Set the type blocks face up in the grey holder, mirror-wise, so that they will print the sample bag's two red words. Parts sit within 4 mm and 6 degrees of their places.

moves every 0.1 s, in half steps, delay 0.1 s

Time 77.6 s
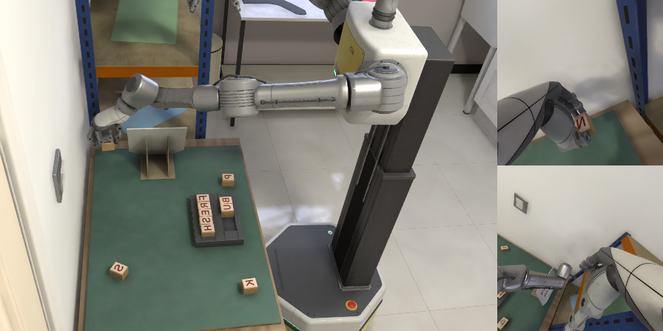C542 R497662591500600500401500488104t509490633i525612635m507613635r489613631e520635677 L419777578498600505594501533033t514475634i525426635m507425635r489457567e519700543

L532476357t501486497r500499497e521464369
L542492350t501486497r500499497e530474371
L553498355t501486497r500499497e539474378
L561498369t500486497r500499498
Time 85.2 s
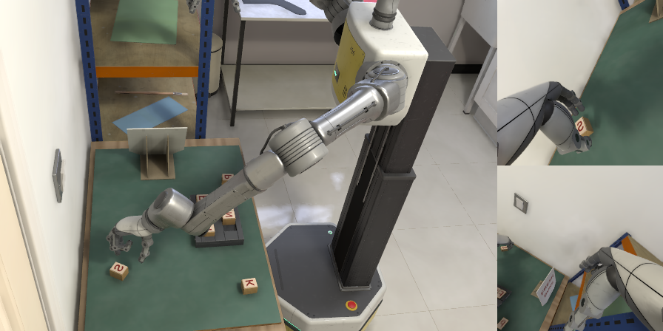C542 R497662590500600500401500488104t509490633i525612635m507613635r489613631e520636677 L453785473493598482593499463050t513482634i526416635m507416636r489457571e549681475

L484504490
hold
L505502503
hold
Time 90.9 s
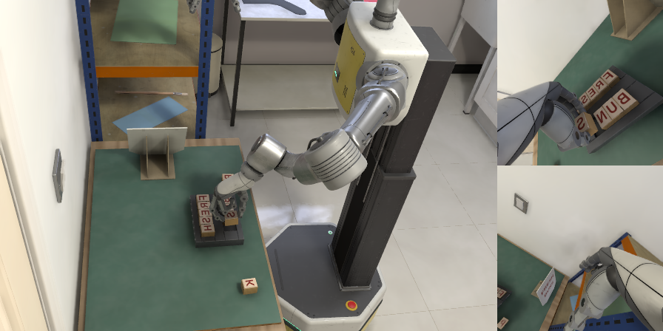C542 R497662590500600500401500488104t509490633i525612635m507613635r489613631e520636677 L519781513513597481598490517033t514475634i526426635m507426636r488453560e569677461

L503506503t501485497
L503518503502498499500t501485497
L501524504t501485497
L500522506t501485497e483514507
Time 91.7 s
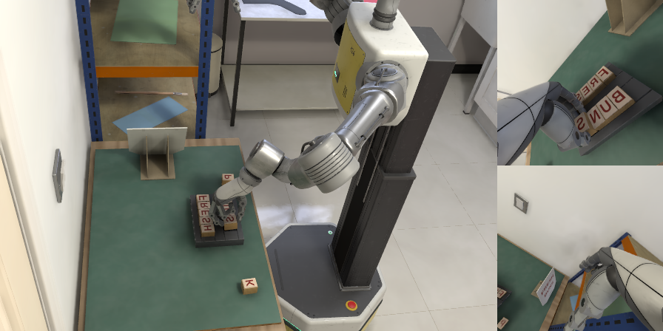C542 R497662590500600500401500488104t509490633i525612635m507613635r489613631e520636677 L519787514514597482598489518033t514475634i526426635m507426636r488453560e566681463

L501504502499500509500t500485497
L504506501498500513500t500485497m500508498
L507508502499500515500t500485497
L507508502497500511500t500485497
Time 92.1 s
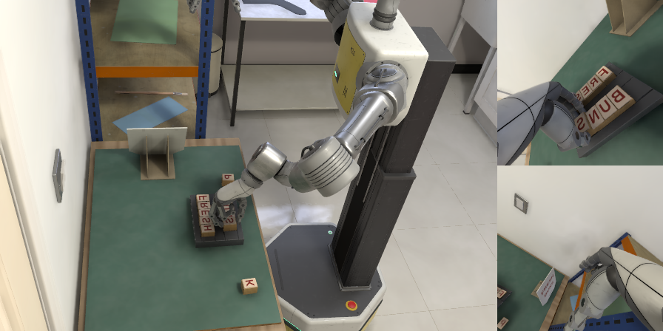C542 R497662590500600500401500488104t509490633i525612635m507613635r489613631e520636677 L519789514507598481598496518033t514475634i526426635m507426636r488453560e567685462

L506506505t500485497
L503502503t500485496
Lt500485496
Lt500485496
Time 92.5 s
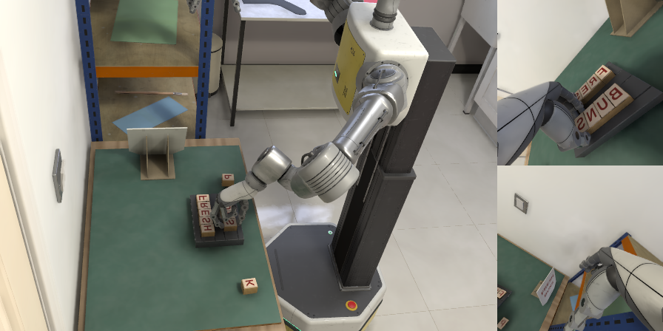C542 R497662590500600500401500488104t509490633i525612635m507613635r489613631e520636677 L520790514504598480598500518033t514475634i526426635m507426636r488453560e567687462

Lt500485497
Lt500493499i500503499m500504499
L503500501t500500501i500501500m500501500
Lt500501500i500499500m500499500
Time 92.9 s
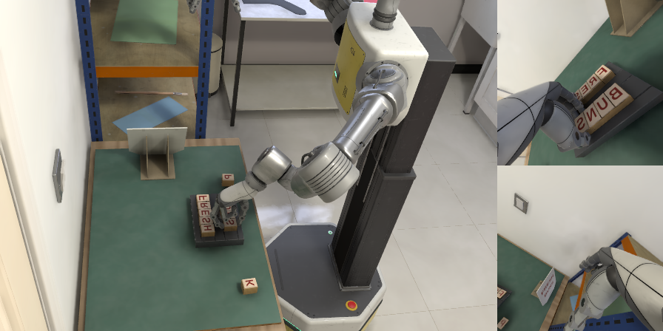C542 R497662590500600500401500488104t509490633i525612635m507613635r489613631e520636677 L520790514504598480598500518034t514476634i526426635m507426636r488453560e567687462

hold
Lt500500499i500498500m500499500
Lm500498500
L503490503t499504500i500494500m500494500
L501476504t499507500i500490500m500491499r500502505
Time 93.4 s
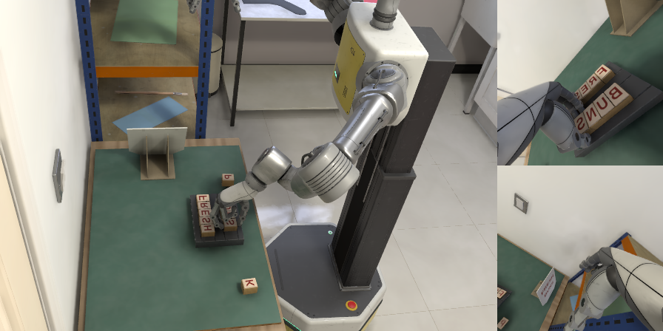C542 R497662590500600500401500488104t509490633i525612635m507613635r489613631e520636677 L520790514504598480598500518038t514478634i526424635m507423636r488453560e567687462

L501450502t499505500i500493500m500494499r500501505e511464494
L498416501501500502500t500502500r500501506e523442493
L482392497507500502500r501501505e540422487
L455384491516500503500t500499500i500501500r501501505e553420487
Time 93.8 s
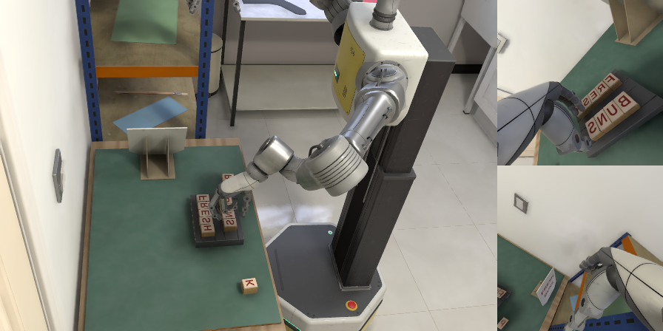C542 R497662590500600500401500488104t509490633i525612635m507613635r489613631e520636677 L519778513503598481598500518051t513483634i526416636m507416635r488454566e570680460

L434394485522500503500t500503500i500497500m500497500r501502504e553428489
L427408483525500505500t499506500i500494500m500493500e544444494
L439434488520500504500t498509500i500490500m500490500
L465460494513500502500
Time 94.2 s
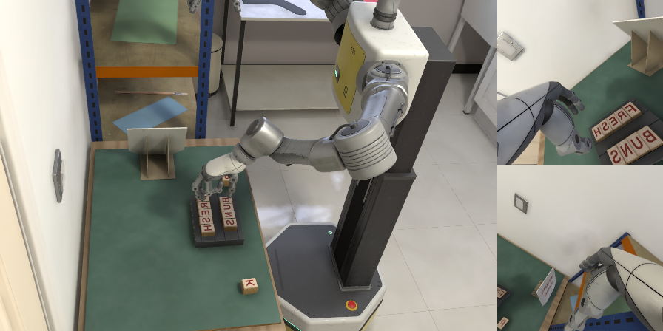C542 R497662590500600500401500488104t509490633i525612635m507613635r489613631e520636677 L506758511501600496598500517059t513486634i526412636m507412635r490457571e581666458

L487482498
L498494501
Lt500501500
hold
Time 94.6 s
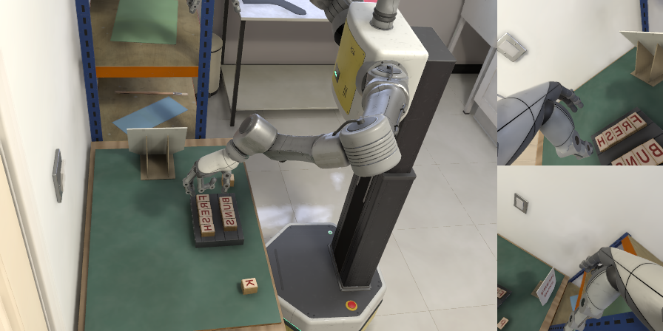C542 R497662590500600500401500488104t509490633i525612635m507613635r489613631e520636677 L502755510501600500598499517070t512492634i526406636m507406635r490457571e583663458

hold
hold
hold
hold
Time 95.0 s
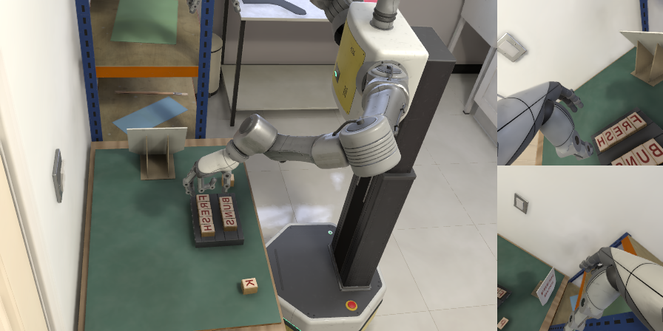C542 R497662590500600500401500488104t509490633i525612635m507613635r489613631e520636677 L502755510500600500598500517070t512492634i526406636m507406635r490457571e583663458

hold
hold
hold
hold
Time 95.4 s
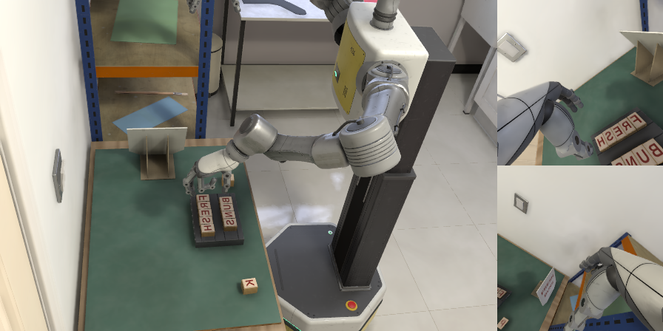C542 R497662590500600500401500488104t509490633i525612635m507613635r489613631e520636677 L503755510500600500598500517070t512492634i526406636m507406635r490457571e583663458

done
